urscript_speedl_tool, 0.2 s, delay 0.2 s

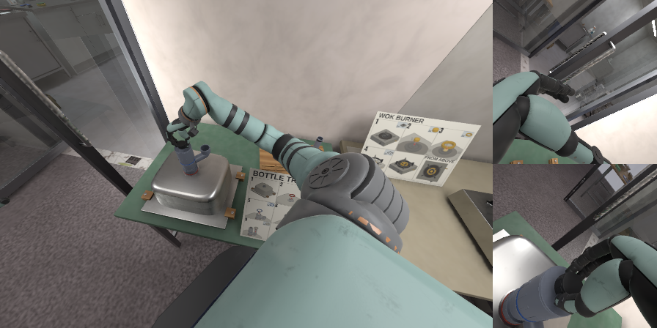R -213 414 419, 0 100 0, -98 0 19, 23, tips 12 22 104, 17 57 105, 3 58 105. L -436 276 136, 32 -10 94, 90 -27 -33, 81, tips 13 10 103, 18 -89 104, 3 -89 105. Base. Head -46 49. Camera 708, 3 78 63, 100 -4 0

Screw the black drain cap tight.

speedl(in_tool([0.000, 0.000, 0.000, 0.00, 0.00, 0.00]), a=5) # right
rq_move(191) # right
set_thumb([-0.008, -0.066, 0.017]) # right
set_index([0.000, 0.042, 0.014]) # right
set_middle([-0.001, 0.018, 0.007]) # right
speedl(in_tool([0.000, -0.001, 0.002, 0.00, 0.00, 0.00]), a=5) # left
rq_move(0) # left
set_thumb([0.000, 0.000, 0.000]) # left
set_index([0.000, 0.000, 0.000]) # left
set_middle([0.000, 0.000, 0.000]) # left
set_base([0.000, 0.000, 0.00])
set_head([0.00, 0.00])
